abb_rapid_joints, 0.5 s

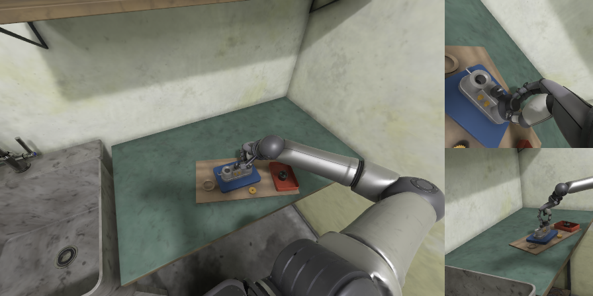R joints 137 97 31 121 -128 -55 48, 441 -336 95, 0 0 -100, 98 -18 0, 25, tips 13 21 104, 21 59 105, 4 59 104, -8 36 47. Torso joints 775. Base. Head -30 48. Camera 118 -42 646, 58 -33 -74, -50 -87 0
MoveAbsJ [137.5,97.3,30.5,121.2,-128.0,-54.8,48.3], vmax, fine, tool0;
g_MoveTo 25.1;
Set_thumb [12.5,21.4,104.1];
Set_index [20.5,59.3,105.1];
Set_middle [4.3,58.9,104.5];
Set_ring [-8.2,35.8,46.7];
Set_torso [774.6];
Set_base [0.0,0.0,0.0];
Set_head [-30.0,48.1];

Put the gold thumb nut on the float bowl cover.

MoveAbsJ [135.9,111.9,45.3,123.2,-100.2,-60.6,-5.8], vmax, fine, tool0;
g_MoveTo 39.8;
Set_thumb [12.5,13.4,104.1];
Set_index [19.5,65.8,105.2];
Set_middle [5.5,66.2,104.7];
Set_ring [-8.1,33.8,54.6];
Set_base [-0.1,-0.1,0.0];
Set_head [-29.9,48.1];
